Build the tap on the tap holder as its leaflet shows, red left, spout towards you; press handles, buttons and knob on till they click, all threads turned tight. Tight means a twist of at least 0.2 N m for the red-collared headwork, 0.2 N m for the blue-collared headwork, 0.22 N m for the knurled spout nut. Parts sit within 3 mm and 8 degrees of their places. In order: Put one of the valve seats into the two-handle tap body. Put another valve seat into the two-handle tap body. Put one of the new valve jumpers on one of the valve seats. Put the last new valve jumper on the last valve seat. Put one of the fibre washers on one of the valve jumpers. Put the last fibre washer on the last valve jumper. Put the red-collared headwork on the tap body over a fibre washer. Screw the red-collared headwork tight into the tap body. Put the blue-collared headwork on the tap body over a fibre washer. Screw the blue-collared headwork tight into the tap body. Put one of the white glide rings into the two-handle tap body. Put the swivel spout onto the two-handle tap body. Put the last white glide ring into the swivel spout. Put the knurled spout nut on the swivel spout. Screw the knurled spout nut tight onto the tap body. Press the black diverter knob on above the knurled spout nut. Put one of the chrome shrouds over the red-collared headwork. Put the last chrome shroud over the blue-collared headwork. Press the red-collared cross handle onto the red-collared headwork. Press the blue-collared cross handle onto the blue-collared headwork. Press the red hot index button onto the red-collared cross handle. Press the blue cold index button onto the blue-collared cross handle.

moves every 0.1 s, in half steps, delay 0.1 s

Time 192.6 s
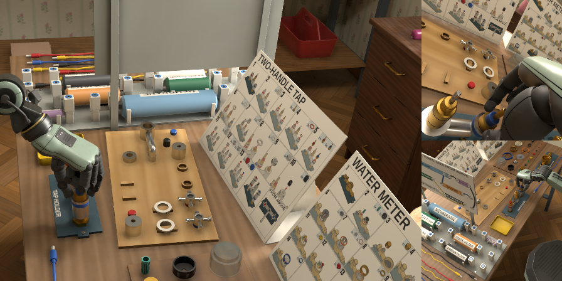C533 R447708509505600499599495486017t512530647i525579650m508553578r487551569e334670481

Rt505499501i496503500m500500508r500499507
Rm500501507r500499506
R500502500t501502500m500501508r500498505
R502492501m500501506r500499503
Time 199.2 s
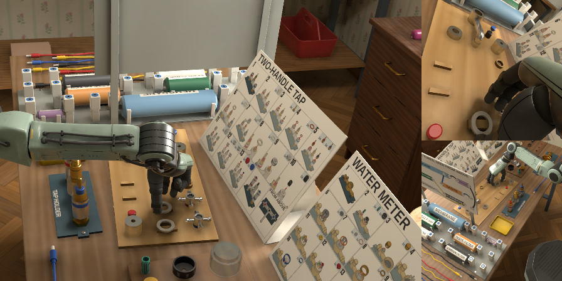C533 R491723522500600500529500596050t520522649i531591650m508590650r487548580e402657488

R500514500t500505500m500495500
R500508500i500495500m500495500
Rt500504500i500495500m500495500
Rt500504500i500495500m500495500
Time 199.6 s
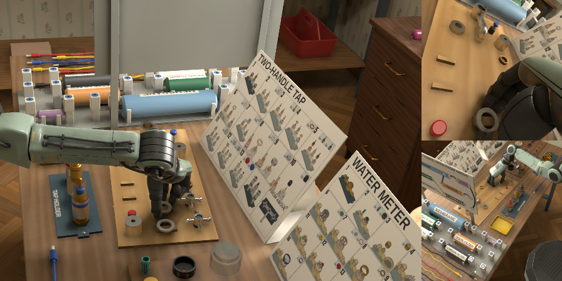C533 R491725522500600500529500596040t520526649i531585650m508585650r487548580e402657488

Ri500495500m500495500
Rt499504500i500495500m500495500
Rt499499500i499500500m500495500
Rt500502500i499499500m501500500
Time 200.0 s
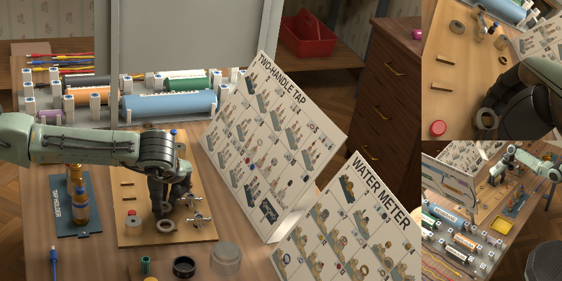C533 R491725522501600500529500596033t519528649i531580650m508580650r487548580e402657488

Rt501506499i499498499m500499499r500500498
Rm500500499r500500496
Ri500497499m500498499
R500498500t501506499m500497499r500500496
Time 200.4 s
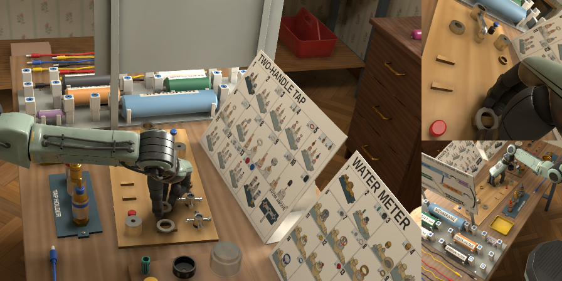C533 R491725522501600500529500596032t520529649i530581650m508580650r487548577e402657488

R500488500502502501500i500496500r500500497
R498474499502504501500r500500497
R489458500500510500500r500501497
R478444502500518500500t501506499
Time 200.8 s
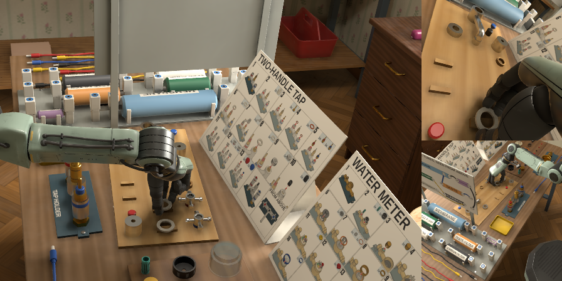C533 R491722522500600501531499595032t520529649i531580650m508579650r487548574e401657488

R466440503499524502500t501507499r500501498
R456444506499526502500t501508499i499496499r500501498
R450448506500528500500r500501498
R444450505500532500500m500497499r500501498
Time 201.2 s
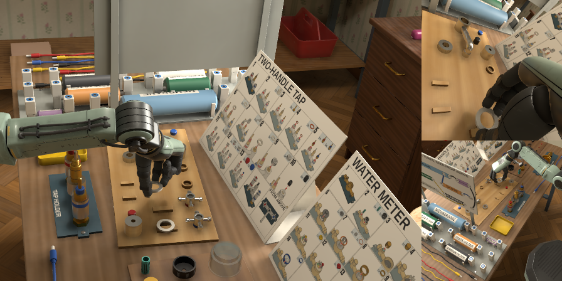C533 R484710522500600500546500589031t520529649i531580650m508579649r487550571e389663488

R439454505499534502500r500501498
R439456507499532502500
R437460507499532502500
R435464506499534502500
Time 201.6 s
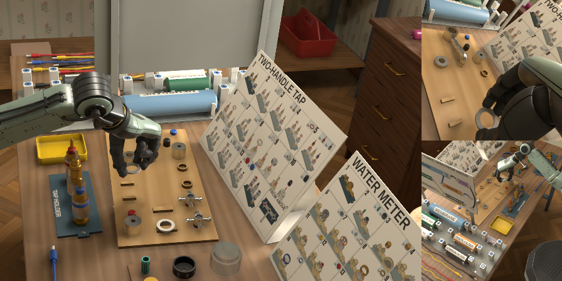C533 R471699524501600500567499574031t520529649i531580650m508579649r487551569e373668489

R430466506502534501500
R425468508502532501500
R422476507499532502500
R422490507499530502500
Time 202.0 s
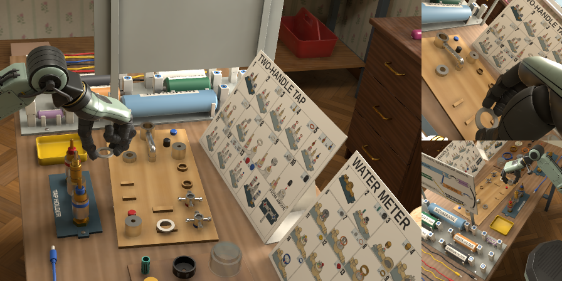C533 R456691525501600501584499554031t520529649i531580650m508579649r487551569e356671488

R436508508499524502500
R464532505499514502500
R487544501499506502500
R498538499
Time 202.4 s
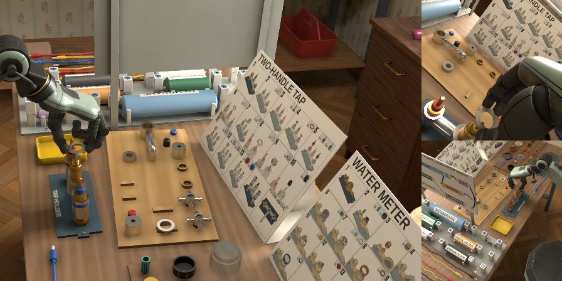C533 R442692526501600500592499538031t520529649i531580650m508579649r487551569e342671484

R500522500
R500510500
hold
hold
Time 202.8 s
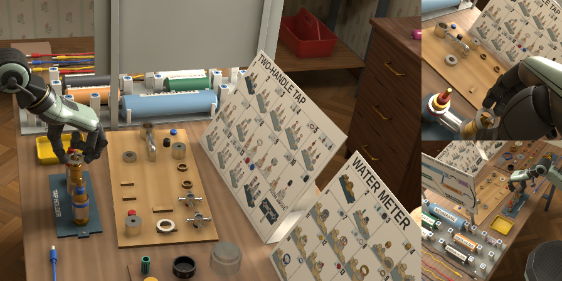C533 R442698526500600500593500537031t520529649i531580650m508579649r487551569e340671483

hold
R500502500
R497504501
R497506501
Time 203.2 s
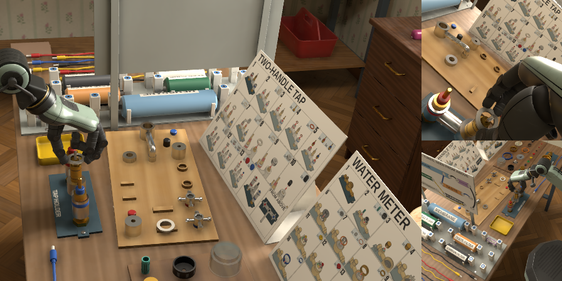C533 R442699526500600500593500537031t520529649i531580650m508579649r487551569e340671483

R500508500
R502510501
R500512500
R500512500
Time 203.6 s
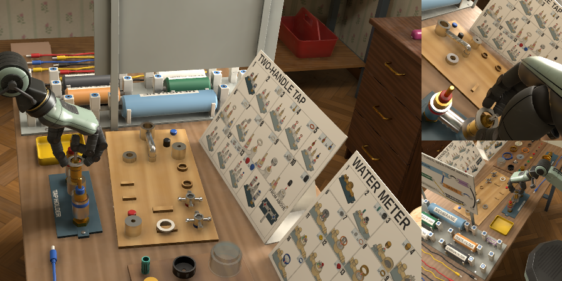C533 R442700526500600500593500537031t520529649i531580650m508579649r487551569e339671482

R500510500
R500510500
R500512500t502508499i500495499m500498500
R500514500
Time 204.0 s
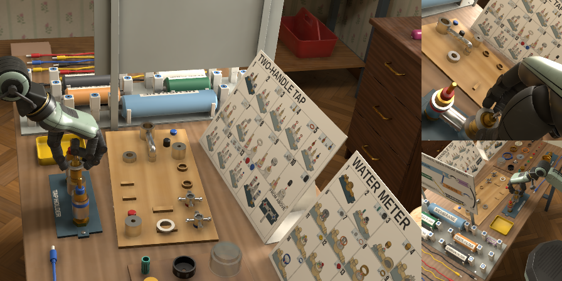C533 R442703526500600500593500537031t520529649i530580650m508579649r487551569e338671482

R500512500
R500510500
R500510500
R499512502
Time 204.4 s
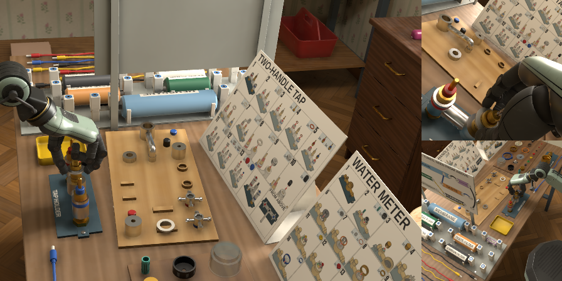C533 R442705526500600500593500537031t520529649i531580650m508579650r487551569e338670482

R499512502
R502512501
R500512500
R499510502
